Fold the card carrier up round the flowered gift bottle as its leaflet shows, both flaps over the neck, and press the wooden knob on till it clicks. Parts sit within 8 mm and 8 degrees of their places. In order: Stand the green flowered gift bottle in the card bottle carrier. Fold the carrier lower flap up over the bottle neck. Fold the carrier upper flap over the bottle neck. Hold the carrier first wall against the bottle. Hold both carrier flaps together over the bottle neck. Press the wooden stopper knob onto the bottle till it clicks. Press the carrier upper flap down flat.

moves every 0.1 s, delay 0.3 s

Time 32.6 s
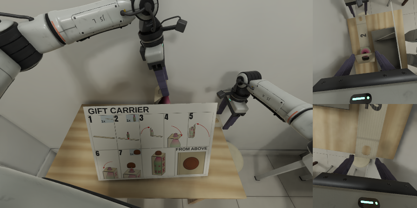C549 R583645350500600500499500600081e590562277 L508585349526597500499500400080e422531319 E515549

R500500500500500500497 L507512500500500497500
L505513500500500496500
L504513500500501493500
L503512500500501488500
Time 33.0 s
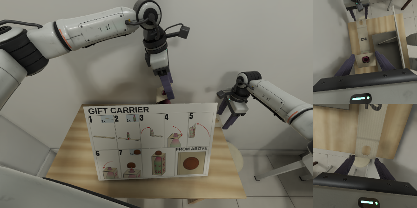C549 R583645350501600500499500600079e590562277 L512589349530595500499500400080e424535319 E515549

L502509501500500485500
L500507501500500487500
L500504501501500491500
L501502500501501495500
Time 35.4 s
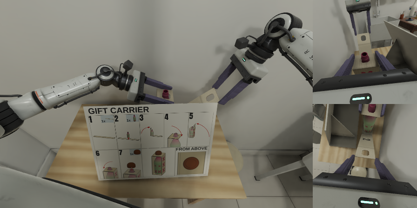C549 R560595350467594500500500600080e597547277 L514599350592539500500500400080e397568299 E515549

R477488500501500498500
R485492501501500490500
R491496501500499485500
R495498501500499482500
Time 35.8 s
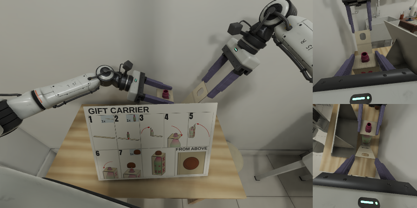C549 R546587350460592500500500600079e593546280 L514599350592539500500500400080e396568299 E515549

R497500500500499481500
R495501500500499482500
R490501500500499486500
R483500500500499491500
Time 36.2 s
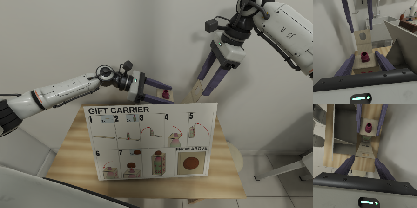C549 R542585350483598500500500600079e586540284 L514599350592539500500500400080e396568299 E515549

R477499500500500503500
R473498501500500513500
R479498501500500514500
R486500501500500510500
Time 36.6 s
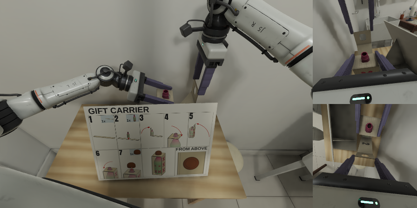C549 R537584350500600500500500600079e576535288 L514599350592539500500500400080e397568299 E515549

R492501501
R497501501500500503500
hold
hold
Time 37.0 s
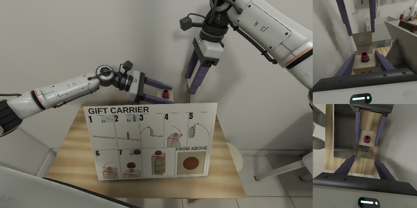C549 R529583350484599500500500600079e576537288 L514599350592539500500500400080e396568299 E515549

hold
R495502500
R489502500500500501500
R480502500500500502500
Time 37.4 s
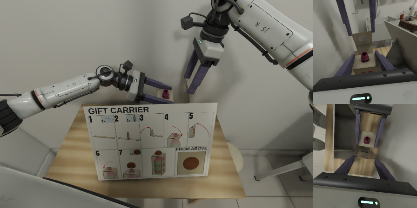C549 R529583350483598500500500600079e577537287 L514599350592539500500500400080e396568299 E515549

R474502500500500503500
R472502500500499503500
R473504500500499503500
R475505500500500503500 L500504499500501499500
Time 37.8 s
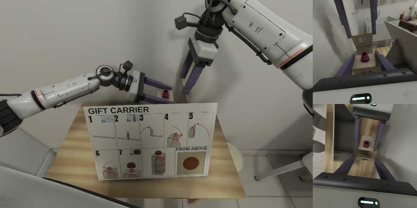C549 R524583350481598500500500600080e574537288 L514599350592539500500500400080e396568299 E515549

R476506500500500504500 L500506499500501497500
R479507500500500504500 L500508499500501496500
R482509500500500504500 L500509499500501496500
R486510500500500504500 L499511499499500497500
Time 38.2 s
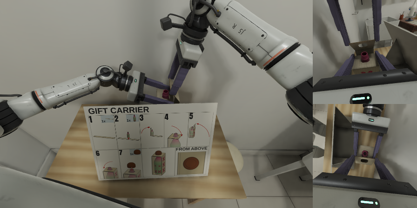C549 R511584350477597500500500600080e568538289 L514599350593537500499500400080e397568299 E515549

R489511500500500504500 L499511500499500497500
R492513500500500503500 L499510500
R494513501
R496510500500499501500 L500506500
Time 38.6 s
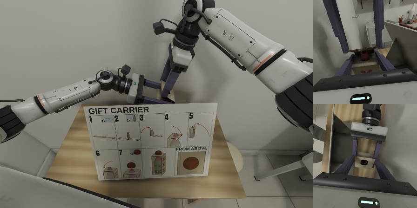C549 R504587350471596500500500600080e565540290 L514601350595533499499500400080e397571298 E515549

R498507500
R499505500
hold
hold
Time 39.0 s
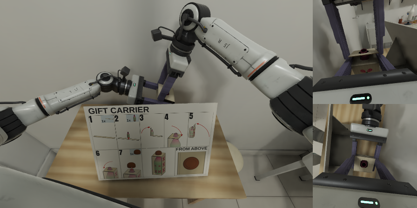C549 R502592349469595500500501600079e564543290 L514601349595531499499500400080e397573297 E515549

hold
L500500501
hold
hold
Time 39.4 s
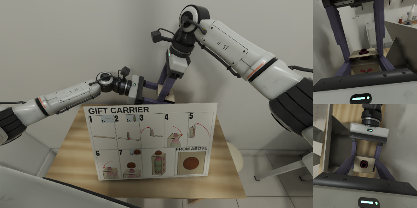C549 R501592349469595500500500600079e564544289 L514601349595531499499500400080e397573297 E515549

R500500500
L500500500500500500500
hold
hold
hold
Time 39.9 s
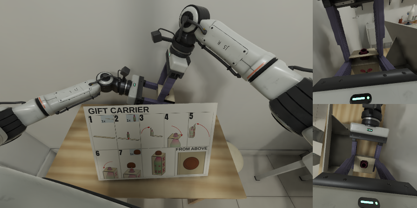C549 R502593349469595499500501600079e564544289 L514601349595531499499500400080e397573297 E515549

L500500500500500500520
hold
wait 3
L496502500
L491504499
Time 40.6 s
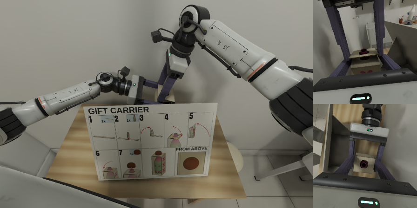C549 R501593349469595499500500600079e564544289 L514601349595531500499500400100e397573297 E515549

L480505500500500502500
L469503500500500504500
R500501500501500501500 L461501500500500504500
R499503500501500504500 L458501500499499504497
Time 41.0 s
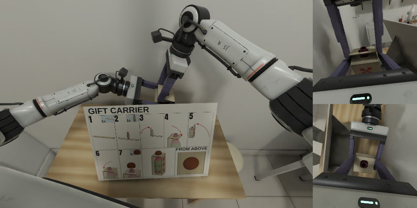C549 R501593349469595499499500600079e564544289 L512602349595532499499500400100e396573296 E515549

R499506501500500509500 L457503502499497506500
R498509501500500513500 L457504505498493508500
R499509501501500516500 L459505508496490509497
R499508501502500518500 L463506509495488510500
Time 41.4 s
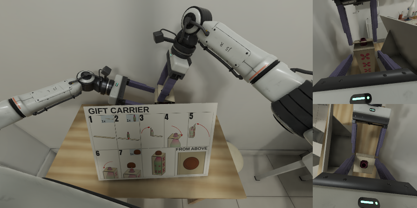C549 R501593349467594500499500600079e566545289 L496603349593537500500500400100e387568291 E515549

R500505500501500518500 L466506510494486510497
R500503500500500518500 L467506511494485510500
R499502500500500517500 L466507510495486510497
R499502500500500517500 L466506510495486510500
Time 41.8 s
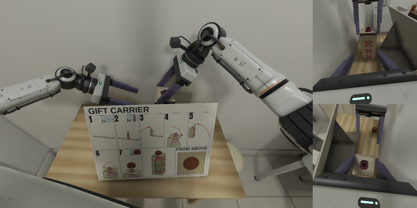C549 R501596349444583500500500600080e574554286 L476606353585551513518495402090e377558284 E515549

R500502501500500514500 L466506509495486510497
R501502501500500510500 L466506510495486510500
R500502501500500505500 L465506509494486510497
R500502500500501502500 L465506509494485510500
